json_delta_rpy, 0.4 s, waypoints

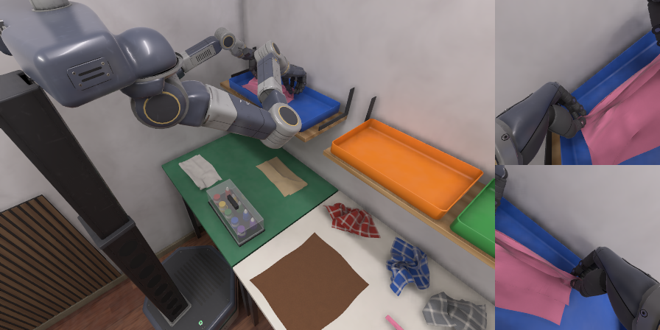R 674 -136 423, 18 -2 -98, 97 -13 18, 0, tips 14 38 124, 24 48 125, 3 48 126, -13 47 121, -28 49 109. L 717 72 415, 17 -5 -98, -95 26 -18, 0, tips 15 -31 123, 23 -44 124, 5 -45 124, -12 -47 122, -28 -49 109. Base. Camera -118 -653 915, 50 51 -69, 67 -74 -6

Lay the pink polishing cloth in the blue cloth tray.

{"right": {"position": {"x": 1.0, "y": -0.6, "z": -2.1}, "rotation": {"roll": 0.1, "pitch": 0.3, "yaw": 0.0}, "thumb": {"thumb_x": 2.6, "thumb_y": 20.2, "thumb_z": -8.0}, "index": {"index_x": -3.4, "index_y": -10.4, "index_z": -4.7}, "middle": {"middle_x": 1.1, "middle_y": -6.8, "middle_z": -3.7}, "ring": {"ring_x": 0.0, "ring_y": -0.1, "ring_z": 0.0}, "little": {"little_x": 0.1, "little_y": 0.0, "little_z": 0.0}}, "left": {"position": {"x": 1.3, "y": -0.2, "z": -0.7}, "rotation": {"roll": 0.1, "pitch": 0.3, "yaw": 0.0}, "thumb": {"thumb_x": 1.8, "thumb_y": -16.4, "thumb_z": -5.1}, "index": {"index_x": -3.7, "index_y": 8.5, "index_z": -4.2}, "middle": {"middle_x": 0.0, "middle_y": 4.1, "middle_z": -2.4}, "ring": {"ring_x": 0.0, "ring_y": -0.2, "ring_z": -0.1}, "little": {"little_x": 0.2, "little_y": -0.8, "little_z": 0.0}}}
